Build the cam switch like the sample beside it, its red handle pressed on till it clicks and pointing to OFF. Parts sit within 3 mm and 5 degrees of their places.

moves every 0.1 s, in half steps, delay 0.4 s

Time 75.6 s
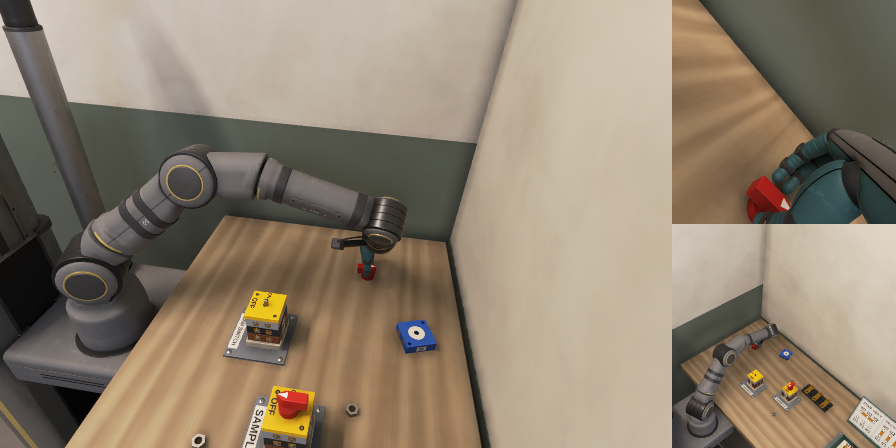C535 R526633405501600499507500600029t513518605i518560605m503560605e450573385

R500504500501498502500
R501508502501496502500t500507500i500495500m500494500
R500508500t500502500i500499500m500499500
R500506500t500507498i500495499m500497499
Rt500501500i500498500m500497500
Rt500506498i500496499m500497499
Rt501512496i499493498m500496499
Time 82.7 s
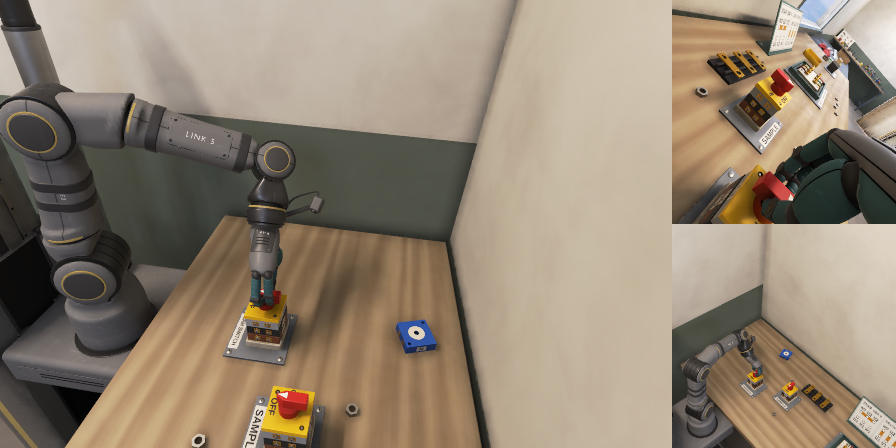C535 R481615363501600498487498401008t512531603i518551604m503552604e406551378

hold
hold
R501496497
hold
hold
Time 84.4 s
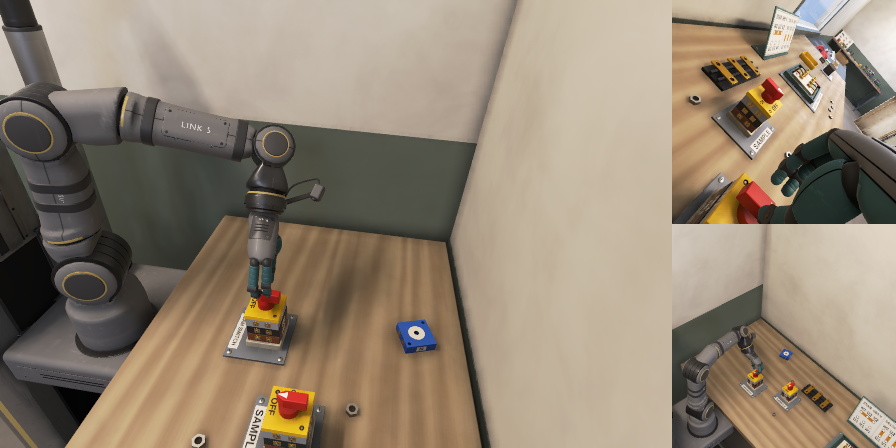C535 R480607363500600498487498401024t512523604i518559605m503559605e404551378

R480474503
R492490501
hold
hold
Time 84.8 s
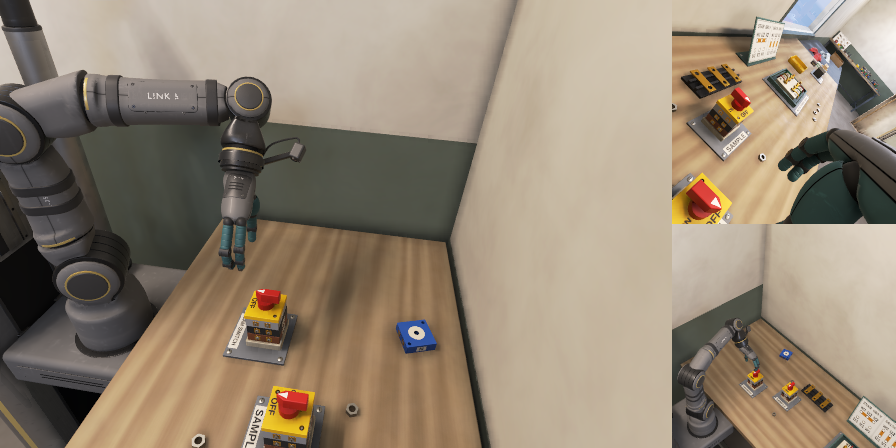C535 R472592364501600498487498401057t512505605i518575605m503575605e396551376

hold
hold
hold
hold
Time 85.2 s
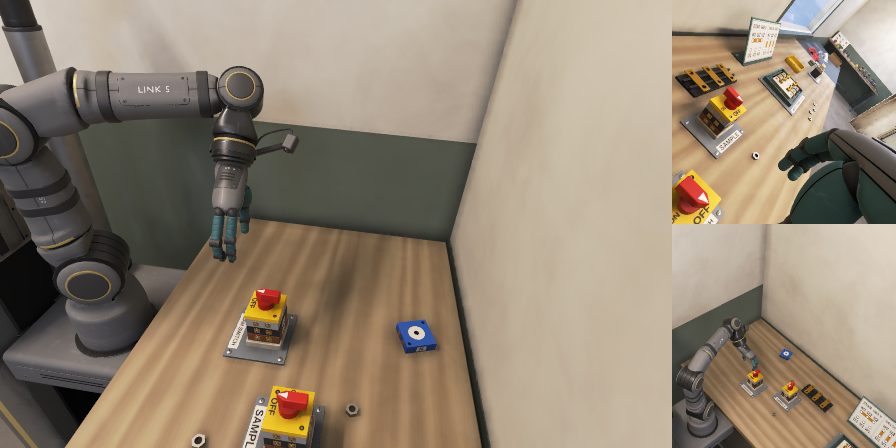C535 R469589365500600498487498401060t513503605i518575605m504575605e394552375

hold
hold
hold
hold
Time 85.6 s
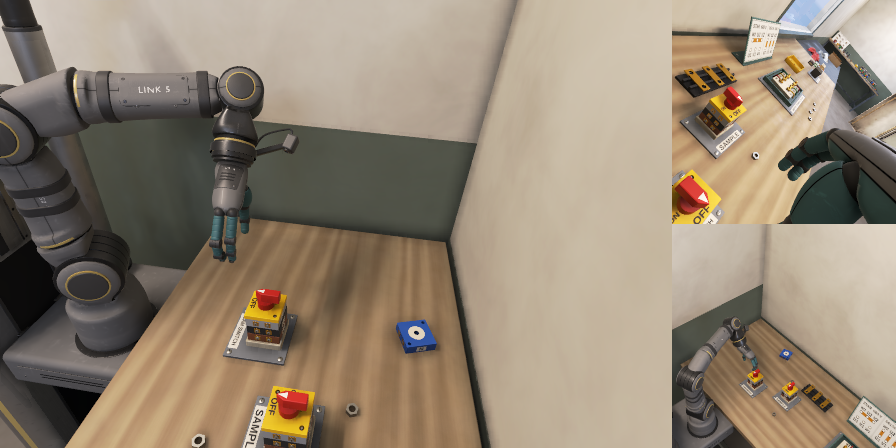C535 R469589365500600498487498401060t513503605i518575605m504575605e394552375

hold
hold
hold
hold
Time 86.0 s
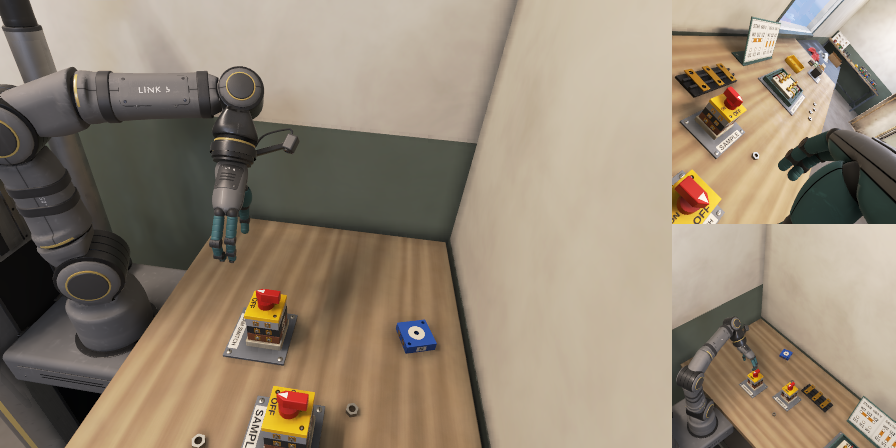C535 R469589365500600498487498401060t513503605i518575605m504575605e394552375

done
